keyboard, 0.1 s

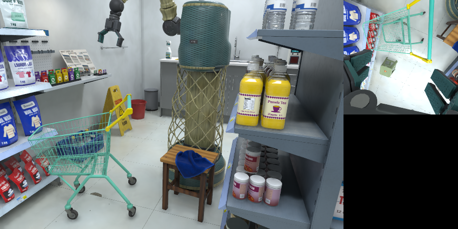R -383 37 1561, -20 97 -14, 96 17 -23, 112. Base. Camera 1195, 1 29 96, 100 -2 0

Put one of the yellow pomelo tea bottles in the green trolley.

> d11 r3 s22 k3 q3 j1
